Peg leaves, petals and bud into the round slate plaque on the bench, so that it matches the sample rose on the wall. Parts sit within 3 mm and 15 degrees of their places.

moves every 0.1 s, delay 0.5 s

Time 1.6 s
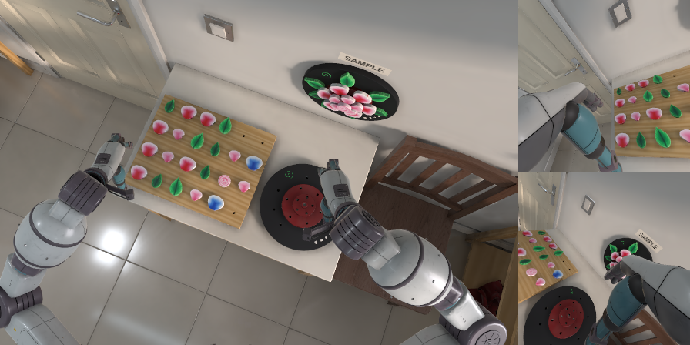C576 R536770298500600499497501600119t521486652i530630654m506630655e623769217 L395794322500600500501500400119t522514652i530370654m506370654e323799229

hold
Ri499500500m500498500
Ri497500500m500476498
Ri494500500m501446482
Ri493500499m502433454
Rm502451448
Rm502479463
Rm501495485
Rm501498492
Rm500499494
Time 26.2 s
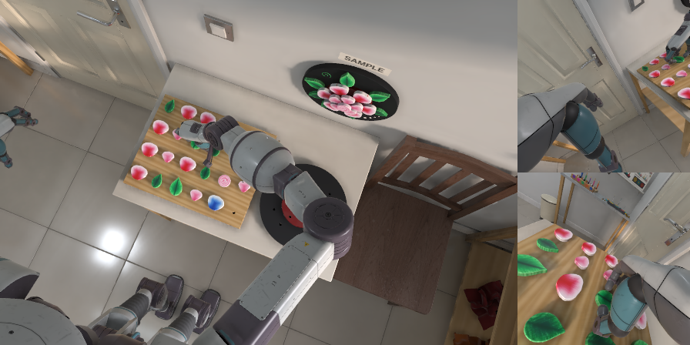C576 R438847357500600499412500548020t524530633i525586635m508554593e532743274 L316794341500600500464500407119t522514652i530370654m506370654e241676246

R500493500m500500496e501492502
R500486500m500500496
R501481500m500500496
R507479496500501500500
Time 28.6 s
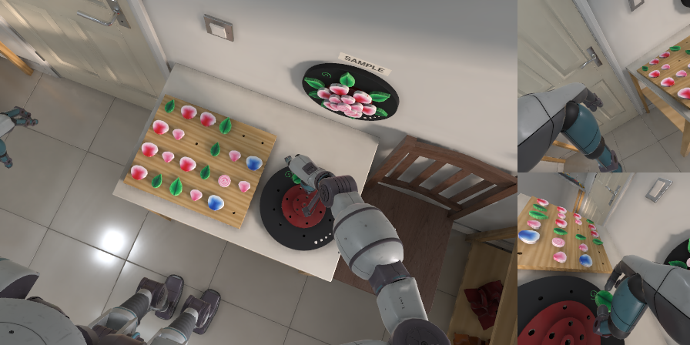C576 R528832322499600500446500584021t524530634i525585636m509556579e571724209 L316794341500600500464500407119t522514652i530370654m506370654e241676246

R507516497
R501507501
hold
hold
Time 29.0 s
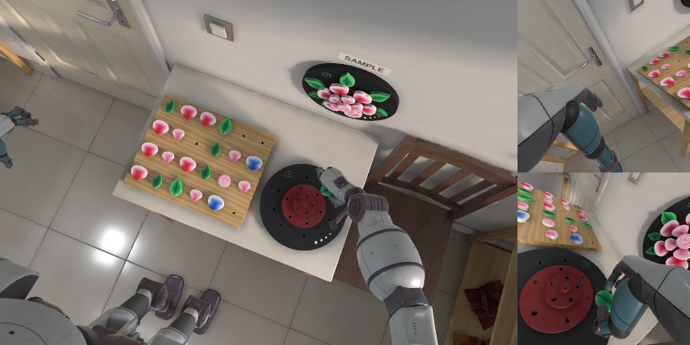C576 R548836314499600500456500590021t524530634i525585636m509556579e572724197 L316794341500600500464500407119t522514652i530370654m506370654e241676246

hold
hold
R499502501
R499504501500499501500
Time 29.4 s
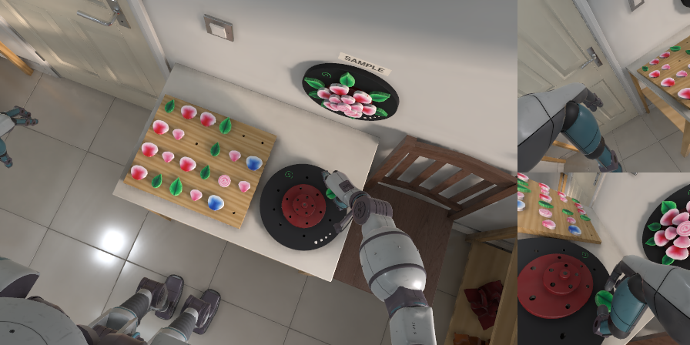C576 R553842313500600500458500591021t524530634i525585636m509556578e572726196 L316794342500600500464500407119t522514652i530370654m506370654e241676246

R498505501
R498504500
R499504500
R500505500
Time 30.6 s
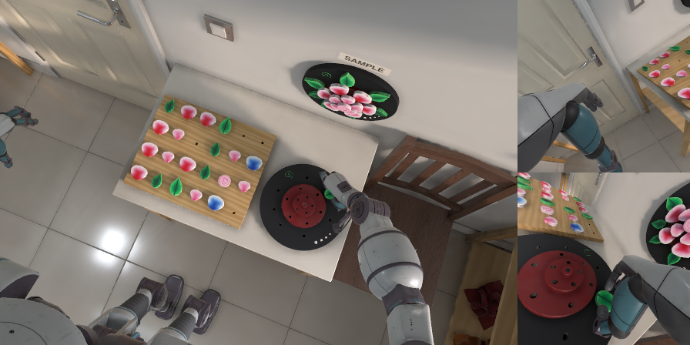C576 R552846313499600499457500590021t524530634i525585636m509556578e572728198 L316794341500600500464500407119t522514652i530370654m506370654e241676246

Rt500499500i500499500
Ri500501500
Rt500499500
Rt500499500i500502500
Rt500497500i499505500m500499506
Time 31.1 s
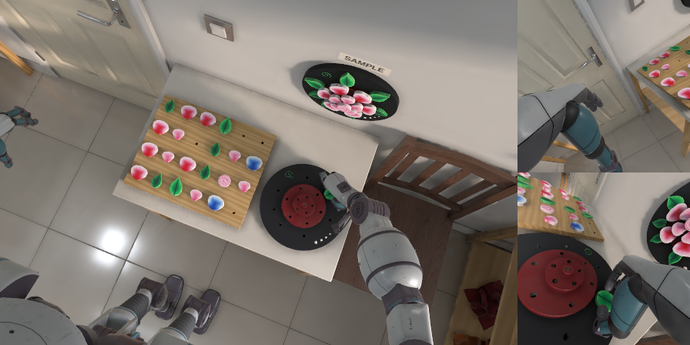C576 R552847313499600500457500590021t524530634i525585636m509556578e571729198 L316794341500600500464500407119t522514652i530370654m506370654e241676246

Rt500498500m500498509
Ri500502500m499499510
Ri500500499m499500507
Rm500500505
R500495501m500500503
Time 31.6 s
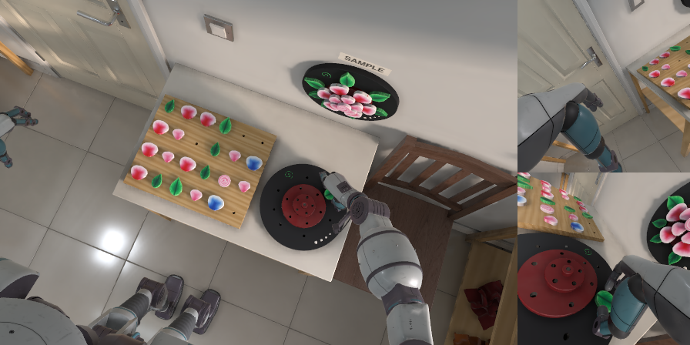C576 R552847313499600500457500590023t524528634i525587636m509556579e572729198 L316794341500600500464500407119t522514652i530370654m506370654e241676246

R499488502m500500502
R489481508499497500500
R472477518499492500500m500500501e500492515
R457480528500489500500e498495528
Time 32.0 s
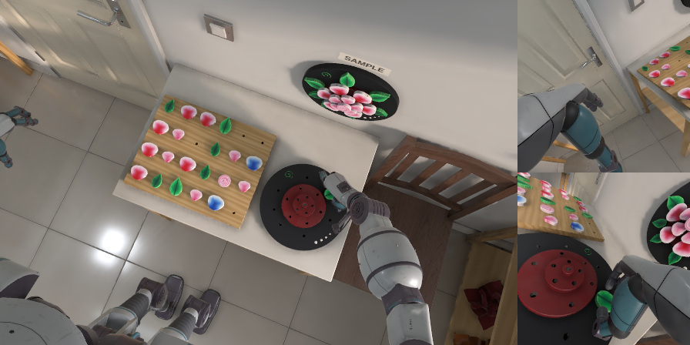C576 R552847313499600500457500590025t524526634i525590636m508554589e572729198 L316794341500600500464500407119t522514652i530370654m506370654e241676246

R449489534500487500500e495501538
R444497536500486500500e492506546
R443499537500486500500e489509549
R444499537500485500500e486510550
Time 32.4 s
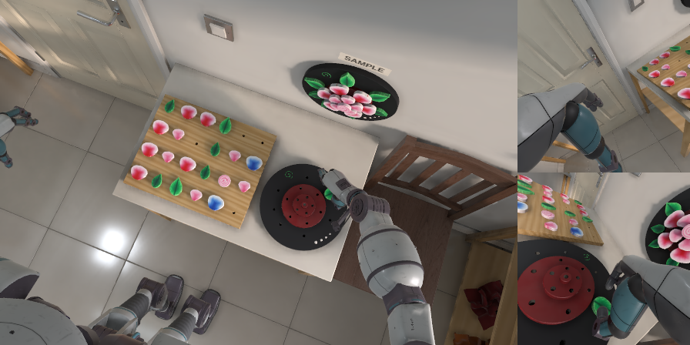C576 R549841315499600499454500589025t524526634i525590635m508554592e572727198 L316794341500600500464500407119t522514652i530370654m506370654e241676246

R443499536500485500500e483511551
R443500536500486500500e480511551
R443500536500486501500e477512551
R444499537500486500500e473512550
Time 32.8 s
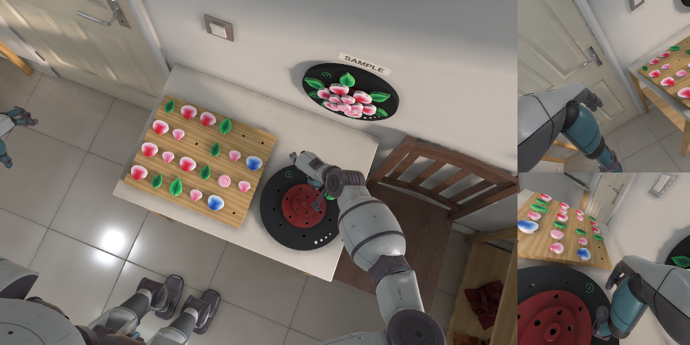C576 R527837330500600499438500578025t524526634i525590635m508554593e570727213 L315794341500600500464500407119t522514652i530370654m506370654e241676246

R444500536501486500500e469512550
R444500536501486500500e466512549
R446502535500486500500e463513548
R451505531500487500500e463514543
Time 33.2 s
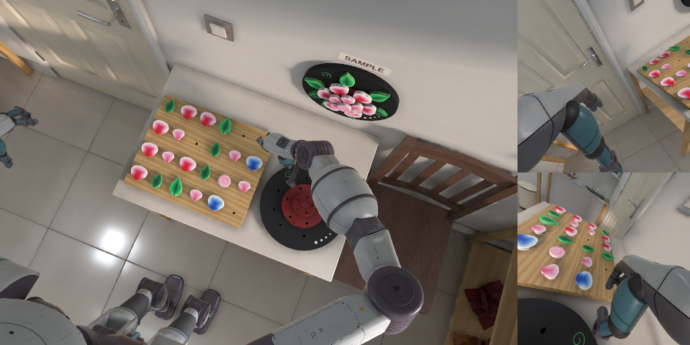C576 R502837345500600499422501563025t524526634i525590635m508554593e562732235 L316794341500600500464500407119t522514652i530370654m506370654e241676246

R460506527501490500500e466512534
R472510518501493500500
R485511509
R494510502501499500500
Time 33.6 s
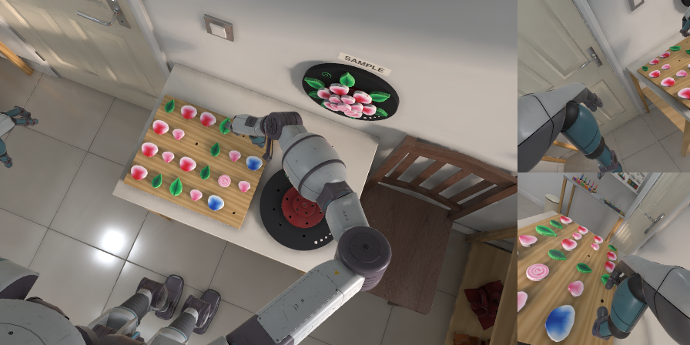C576 R481836359500600499412500547025t524526634i525590635m508554593e549737257 L316794342500600500464500407119t522514652i530370654m506370654e240676246

R499505500
hold
hold
hold
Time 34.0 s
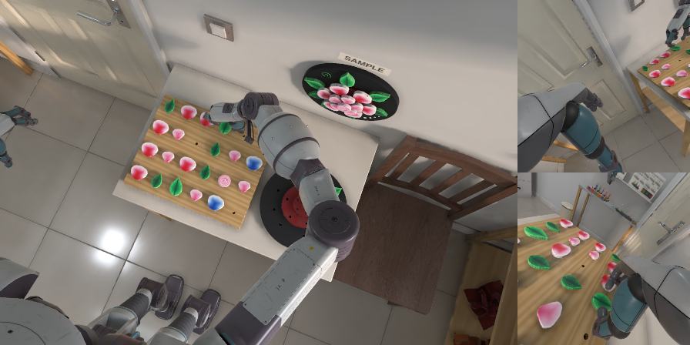C576 R464839370500600499405500532025t524526634i525590635m508554593e534743272 L315794342500600500464500407119t522514652i530370654m506370654e241676246

R499505500499499500500
R499509501499498500500
R499511501
R500509501500499500500
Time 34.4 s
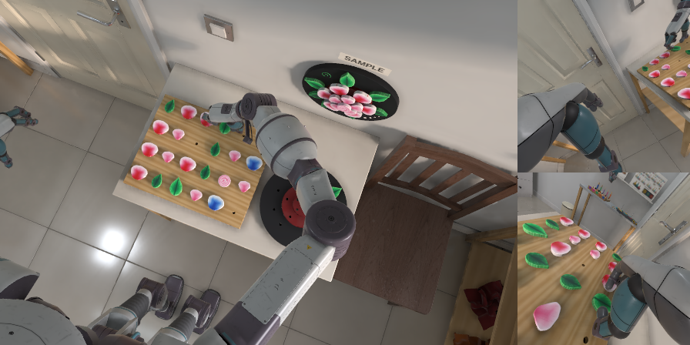C576 R462842371500600500405500531025t524526634i525590635m508554593e532745273 L316794341500600500464500407119t522514652i530370654m506370654e241676246

R500507500
hold
R500501500
hold
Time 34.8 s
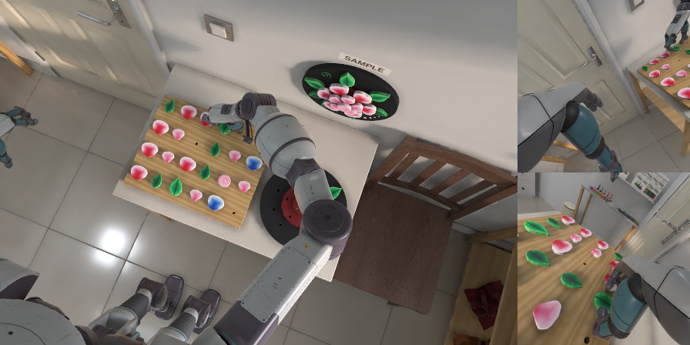C576 R462844371499600499404500530025t524526634i525590635m508554593e531746274 L315794341500600500464500407119t522514652i530370654m506370654e240676246

hold
hold
Rt500502499i500498500
Rt500506499i501495500
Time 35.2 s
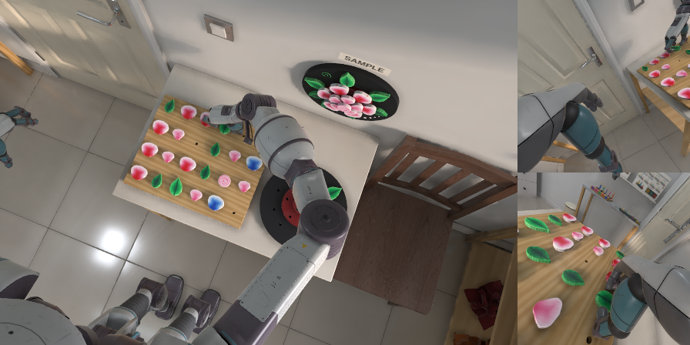C576 R462847371499600499404500529025t524526634i525590635m508554593e530749274 L316794341500600500464500407119t522514652i530370654m506370654e241676246

Rt500505500
Rt500504500i501495500
Rt500499500i500499500
Rt500501499i500497499m500500498
Rt500504498i500494497m500499496
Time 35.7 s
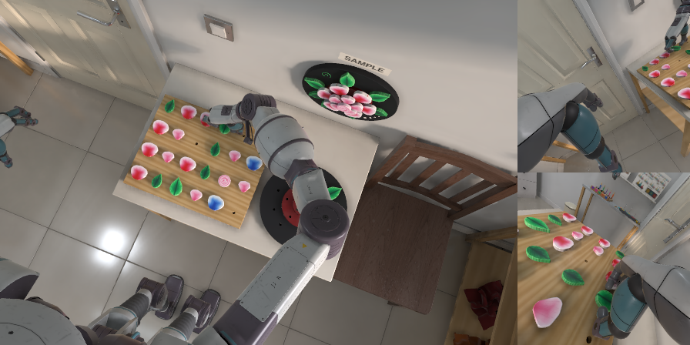C576 R462847371500600499404500529024t524527633i525589635m508554593e530749274 L316794341500600500464500407119t522514652i530370654m506370654e241676246

Rt501506498
R500499500t500507498i501492497m500500496
R500496500i501492498m500500496
R500492500m500500496
R500487500m500500496e505489501
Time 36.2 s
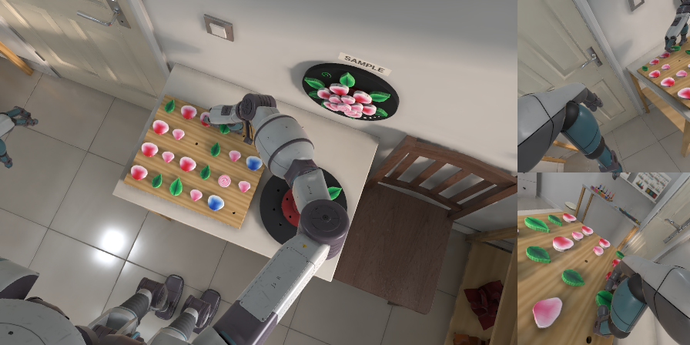C576 R462847371500600499404500529020t524529633i525586635m508554592e530749274 L315794341500600500464500407119t522514652i530370654m506370654e241676246

R501482499
R507477496t501507498m500500496
R516475490500499500500
R533479479500498500500m500501497e527485477
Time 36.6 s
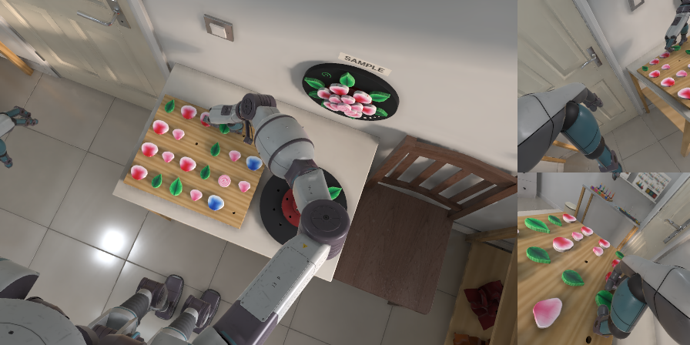C576 R462846371500600499404500529020t524530633i525586635m509554586e530748274 L316794341500600500464500407119t522514652i530370654m506370654e241676246

R547485470500497500500e533487468
R556492466500496500500e533492462
R558499464499496500500m500501498e530497460
R558500464499497500500e527497460
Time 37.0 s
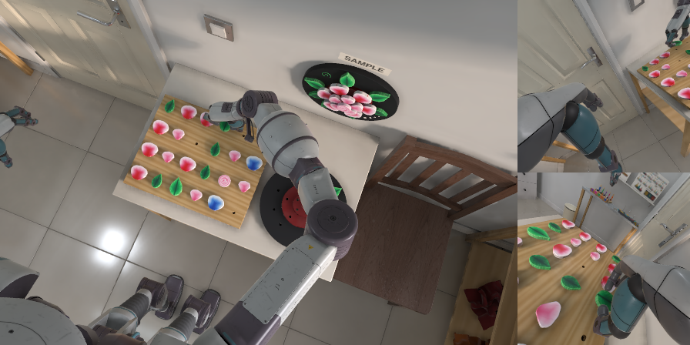C576 R464837370500600499404500529020t524530634i525585636m509554582e533743273 L315794342500600500464500407119t522514652i530370654m506370654e241676246

R557500464499497500500e525497460
R558500464499496500500e522496461
R558502463499496500500e519496463
R557504465500496500500e516497465
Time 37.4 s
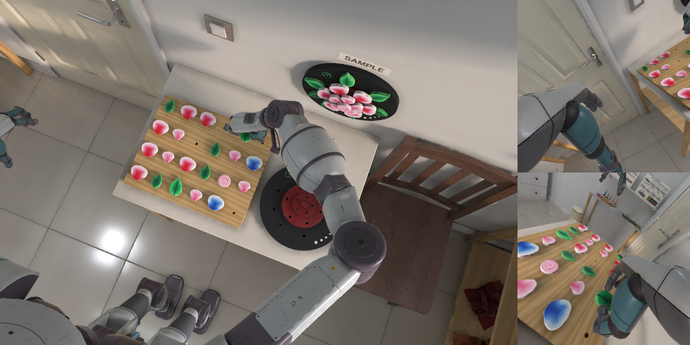C576 R481832359500600500403500525020t524530634i525585636m509555580e547738260 L316794341500600500464500407119t522514652i530370654m506370654e241676246

R554508467500496500500e512499470
R544515472499497500500e508503478
R533518481e503505487
R518520489
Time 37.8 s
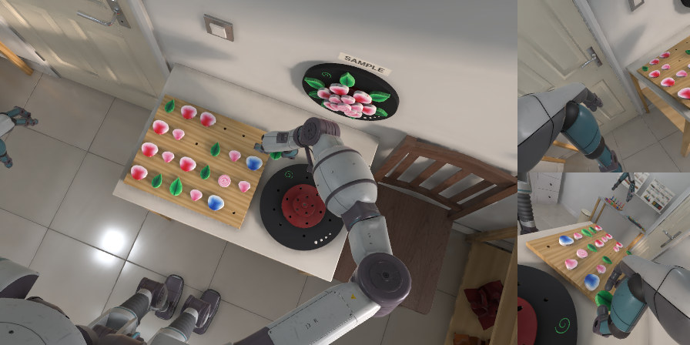C576 R505832344500600500402500520020t524530634i525585636m509556578e558736243 L315794341500600500464500407119t522514652i530370654m506370654e241676246

R508515496
R501509499499499499500
hold
hold
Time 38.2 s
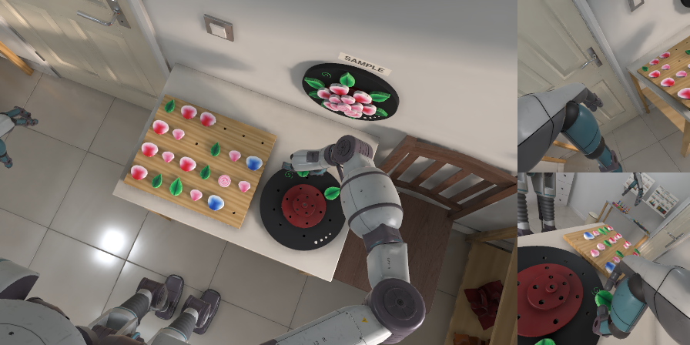C576 R528835330500600501401499515020t525530634i525585636m509556578e564736229 L316794341500600500464500407119t522514652i530370654m506370654e241676246

hold
hold
R500501500
R500502500
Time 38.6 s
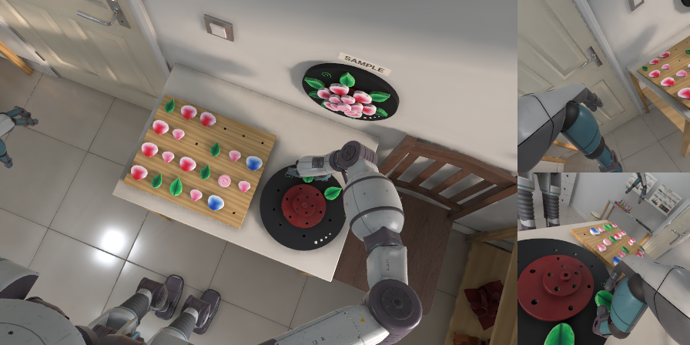C576 R533842327500600500401500515020t525530634i525585636m509556578e563739228 L316794341500600500464500407119t522514652i530370654m506370654e240676246

R500504500500499500500
R500504500
R500504500499499499500
R500504500499499499500
R500504501
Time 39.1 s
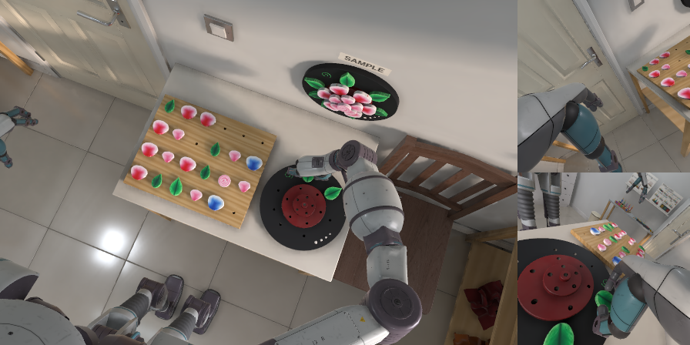C576 R533842327500600500401500514020t525530634i525585636m509556578e563739229 L316794341500600500464500407119t522514652i530370654m506370654e240676246

R500505500
R500505500
R500505500
R500504500
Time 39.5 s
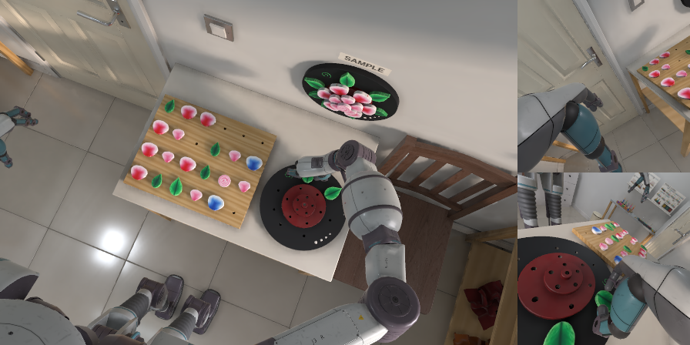C576 R533843327501600499401501513020t525530634i525585636m509556578e562740230 L316794341500600500464500407119t522514652i530370654m506370654e240676246

R500503500
hold
hold
Rt500505498i501494498
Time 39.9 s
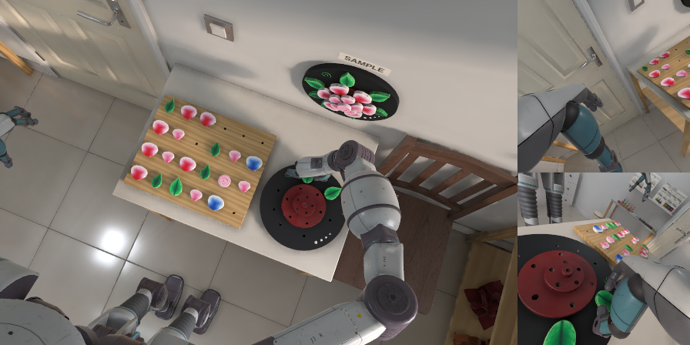C576 R533846327501600499401501512020t525530634i525585636m509556578e562741231 L316794341500600500464500407119t522514652i530370654m506370654e240676246

Rt500502499i500498499
Rt500499500i500501500
hold
Rt500498500i500501500
Rt500498500i500502500
Ri500503500m500499502
Rm500499507
R499498500m500498509
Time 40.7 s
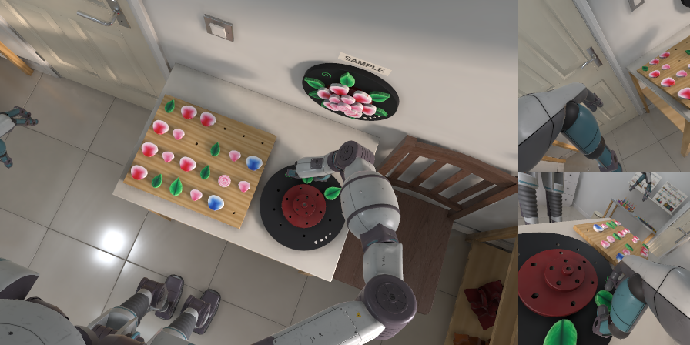C576 R533847327501600499401501512021t525529634i525585635m509556578e561742231 L316794341500600500464500407119t522514652i530370654m506370654e240676246

R498492501t500501500m500499509
R495484503m500500507
R480478511500502500500m500501505e502488505
R463478520500503500500m500501503e499489513
R449484526500503500500e493495522
R443492530500504501500m500500501e488500527
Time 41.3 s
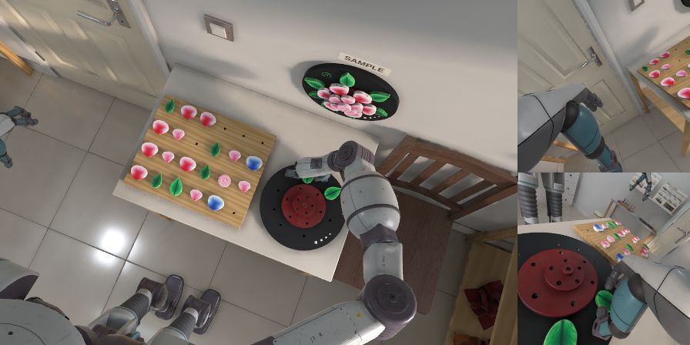C576 R533846327501600499401501512024t524527634i525589636m509554584e561741231 L316794341500600500464500407119t522514652i530370654m506370654e240676246

R441496532501505501500e485502531
R441500531501505500500e483504533
R440501530501504500500e480505534
R440500531501504501500e478504535
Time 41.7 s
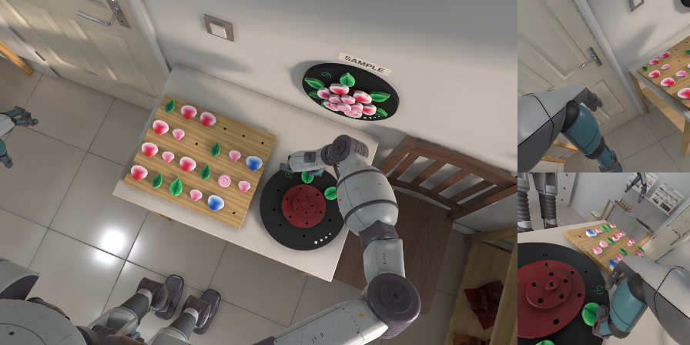C576 R524838332501600499401501515023t524528634i525589636m509554592e562738233 L316794341500600500464500407119t522514652i530370654m506370654e241676246

R440499531501505501500e476503536
R440500531501505501500e473504536
R440500531501504500500e470503537
R441499531501504500500e467502537
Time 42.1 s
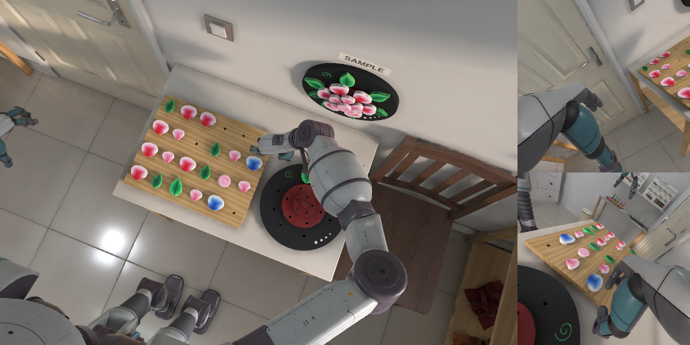C576 R499836345501600499402501521023t524528634i525589636m509554593e555738246 L315794341500600500464500407119t522514652i530370654m506370654e241676246

R440501530501505501500e465502536
R441500531501505501500e462501535
R440500531501504500500e459502535
R441500531502504500500e456501534
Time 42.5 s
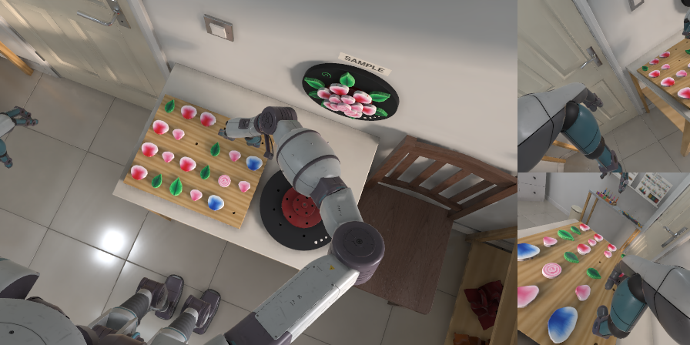C576 R473836358500600498404501528023t524528634i525589636m508554593e545740262 L316794341500600500464500407119t522514652i530370654m506370654e241676246

R442502531502505500500e454502531
R445502530501505500500e453503528
R452507524501504500500e456506522
R463510519e463508516
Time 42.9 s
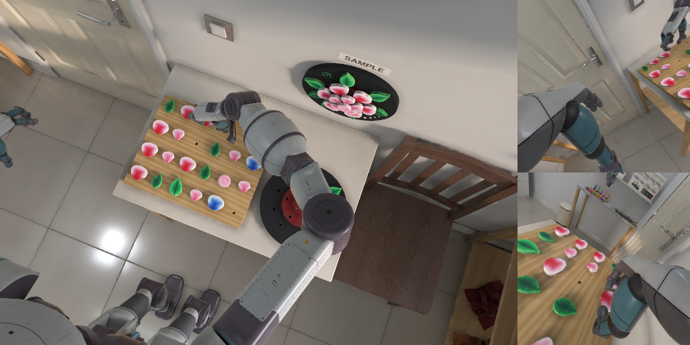C576 R448836371500600498406500534023t524528634i525589636m509554593e529740278 L316794341500600500464500407119t522514652i530370654m506370654e241676246

R479510513502502500500
R491513505
R499509502
hold
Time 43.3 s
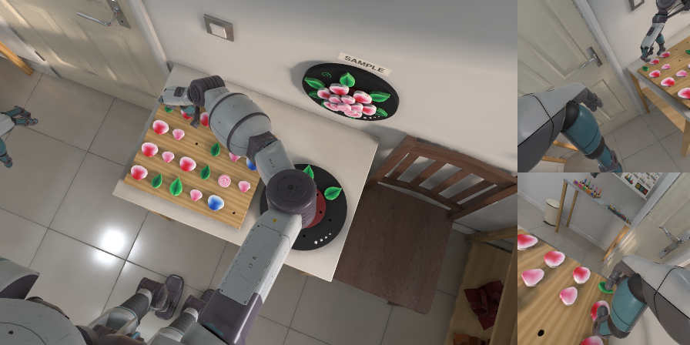C576 R426836382500600499408500539023t524528634i525589636m509554593e508741292 L316794342500600500464500407119t522514652i530370654m506370654e241676246

hold
hold
hold
hold
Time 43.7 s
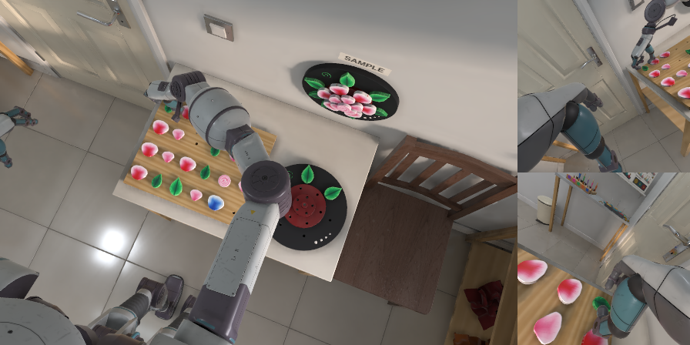C576 R412841389500600499410500543023t524528634i525589636m508554593e497745296 L315794341500600500464500407119t522514652i530370654m506370654e241676246

R502504500499500500500t500503500i500496500
R502509500t500502499i500498499
R501511500499501500500t500501500i500499500
R500510500t500499500i500499500
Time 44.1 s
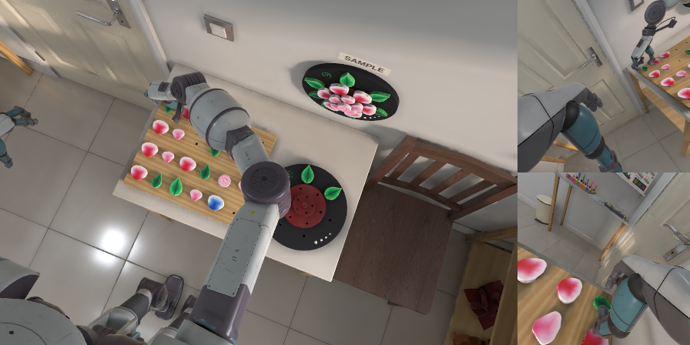C576 R412842390500600500410500543023t524528634i525589636m508554593e497745296 L316794341500600500464500407119t522514652i530370654m506370654e241676246

R500506501t500502499i501496499m500500499
R500504500t499500500i500499500m500500501
R501501500t500501500i500499500m500500501
Rt500503499i500497499m500500499
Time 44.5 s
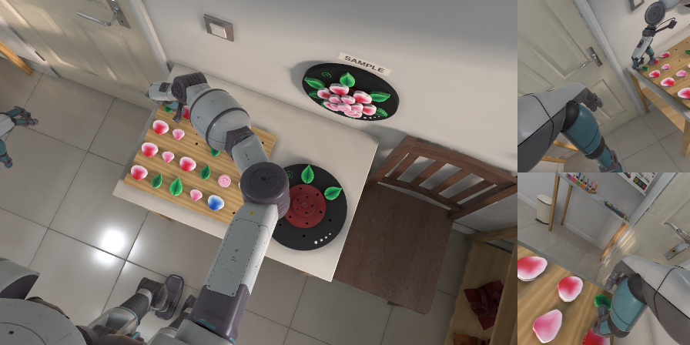C576 R412843390500600499410500543021t524529634i525587636m508554593e496747296 L316794341500600500464500407119t522514652i530370654m506370654e241676246

Rt500501500i500500501m500501500
Ri500501500m500501500
Rt500500501i500499501m500500501
Rt500504500i501495500
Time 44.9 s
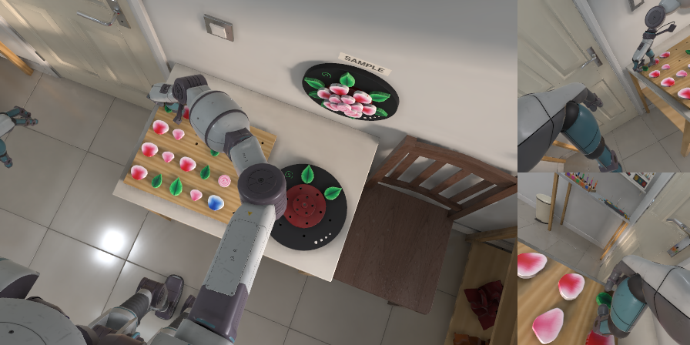C576 R412847390500600499410500543018t524530633i526585635m509554592e494749296 L315794341500600500464500407119t522514652i530370654m506370654e241676246

Rt500505500
Ri501495500
Rt500499500i500499500
Rt500501498i500497498m500500498
Rt501504498i501494497m500499496
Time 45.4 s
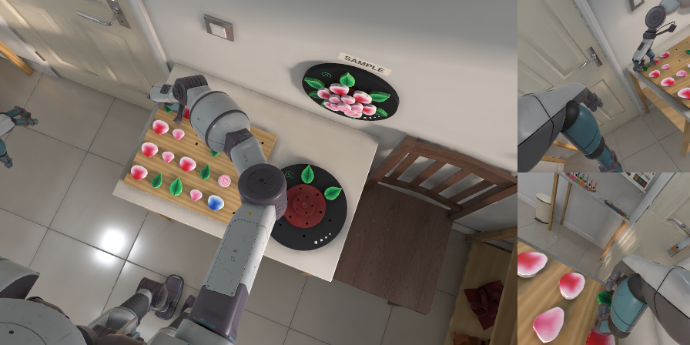C576 R412847390500600499410500543017t524532633i526584635m508555593e495749296 L316794341500600500464500407119t522514652i530370654m506370654e241676246

Rt501506498i501493497
R500499500m500500496
R500497500t500507497i501492497m500500496
R500493500m500500496
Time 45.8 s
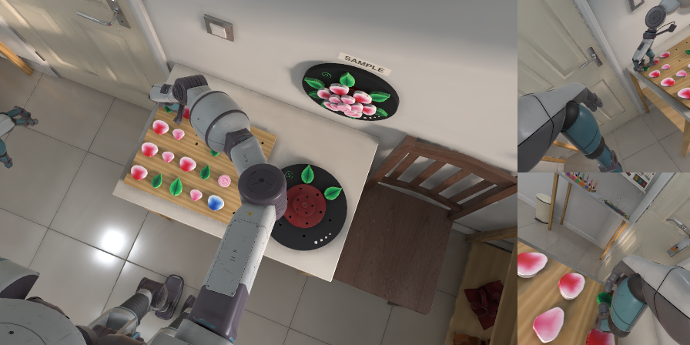C576 R412847390500600499410500543013t524534634i526581636m509555593e495749296 L316794341500600500464500407119t522514652i530370654m506370654e241676246

R500486500t500507497m500500496
R501481499500499500500e507485502
R506477494500495500500m500500496e513484500
R514475487500491500500
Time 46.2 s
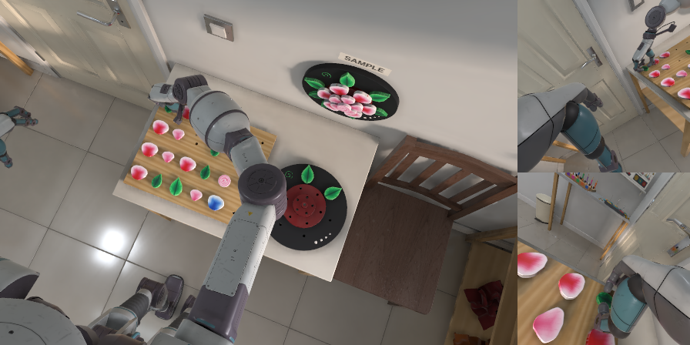C576 R412847390500600499410500543013t524534634i526580635m509554588e495749296 L316794341500600500464500407119t522514652i530370654m506370654e241676246

R528479473500482500500m500500496
R540484461499473500500e538500480
R548492454499469500500m500501498e537502478
R550497452499467500500e533503478
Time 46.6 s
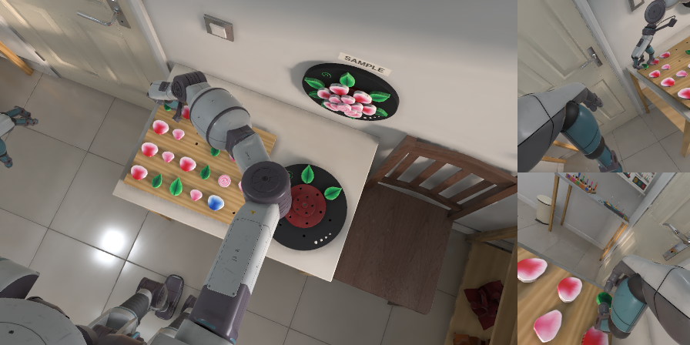C576 R412842390500600499410500543013t524534633i526580635m509554584e497745296 L316794342500600500464500407119t522514652i530370654m506370654e241676246

R550501451498467500500e529502479
R548502451497467499500e526500481
R549500452498467499500e524497482
R549500451498466499500e524494482
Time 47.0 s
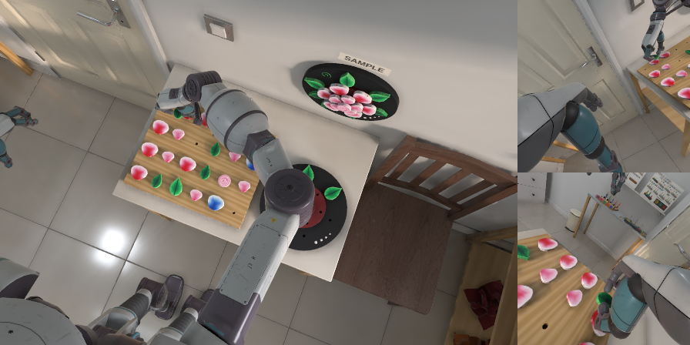C576 R423833379501600500402501519013t524534633i526580635m509554580e510742291 L315794341500600500464500407119t522514652i530370654m506370654e241676246

R550500451498466499500e523492482
R550502451497467499500e522491482
R550500452498467499500e523489481
R549500452498467499500e523488479
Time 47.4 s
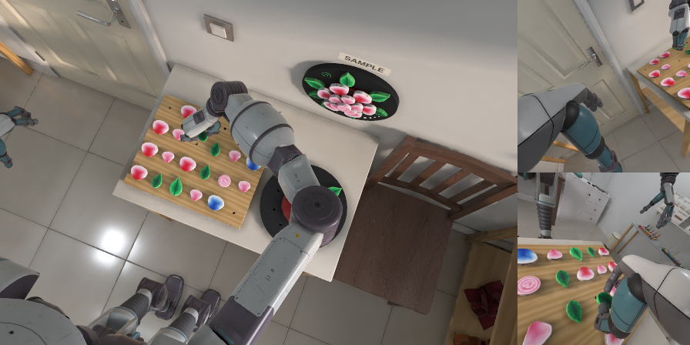C576 R447832356501600501406501465013t524534633i526580635m509555579e525742281 L315794341500600500464500407119t522514652i530370654m506370654e241676246

R549501451498467498500e523488477
R550501452498467498500e523487475
R549503452498467498500e522487474
R546507454498469499500e521489473
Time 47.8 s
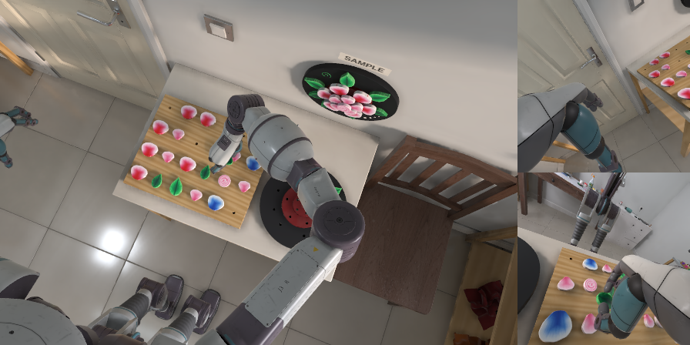C576 R468832335500600501433501425013t524534633i526580635m509555579e536739272 L316794341500600500464500407119t522514652i530370654m506370654e241676246

R538513462498474499500e516495478
R529519472498481499500e510501484
R517519485499489498500e503504493
R507516494499495499500
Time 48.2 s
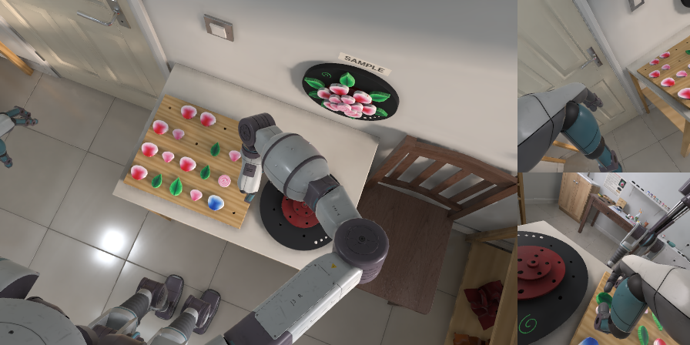C576 R490832315500600501476501403013t524534633i526580635m509555579e547733261 L315794341500600500464500407119t522514652i530370654m506370654e241676246

R501510498
hold
hold
hold
